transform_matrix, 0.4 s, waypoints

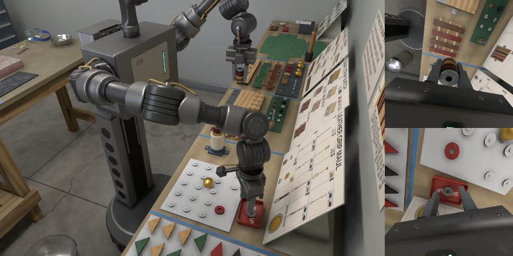R 662 -221 57, 0 0 -100, -69 73 0, 46. L 432 183 252, 0 0 -100, 98 22 0, 33. Base. Camera 852 -794 787, -45 67 -60, 84 54 -3
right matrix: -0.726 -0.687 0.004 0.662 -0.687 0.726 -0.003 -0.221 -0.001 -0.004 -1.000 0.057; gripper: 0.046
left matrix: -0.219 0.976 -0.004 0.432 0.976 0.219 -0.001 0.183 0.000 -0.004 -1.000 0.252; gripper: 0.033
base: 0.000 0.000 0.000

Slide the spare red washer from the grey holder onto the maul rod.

right matrix: -0.647 -0.762 -0.003 0.585 -0.762 0.647 -0.001 -0.252 0.003 0.002 -1.000 0.059
left matrix: -0.219 0.976 -0.002 0.432 0.976 0.219 0.001 0.182 0.001 -0.002 -1.000 0.253; gripper: 0.000
